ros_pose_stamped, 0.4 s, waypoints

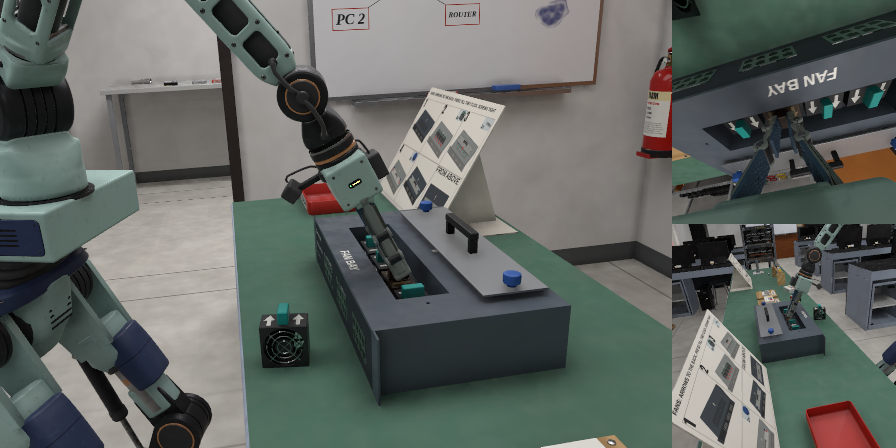R 600 -32 3, 41 14 -90, -34 94 -1, 13. Camera 657 -832 332, -17 93 -32, 99 16 -4
pose: {position: {x: 0.5999, y: -0.0320, z: 0.0030}, orientation: {x: -0.168, y: 0.960, z: 0.036, w: 0.222}}
gripper: {position: 0.0131}

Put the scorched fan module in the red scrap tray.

pose: {position: {x: 0.5967, y: -0.0208, z: 0.1162}, orientation: {x: -0.173, y: 0.959, z: 0.037, w: 0.221}}
gripper: {position: 0.0000}
